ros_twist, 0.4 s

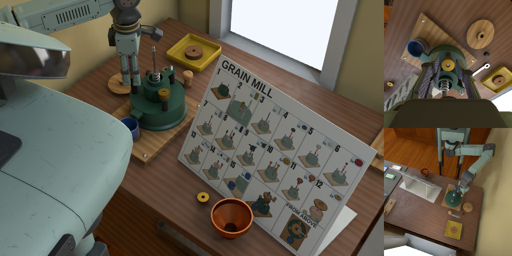R 659 125 145, 0 1 -100, 90 43 0, 36. Base. Camera -173 -460 1004, 61 30 -73, 44 -90 -1

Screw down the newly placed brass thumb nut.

twist: {linear: {x: 0.000, y: -0.001, z: 0.001}, angular: {x: 0.00, y: -0.02, z: 2.24}}
gripper: {position: 0.036}
cmd_vel: {linear: {x: 0.000, y: 0.000}, angular: {z: 0.000}}
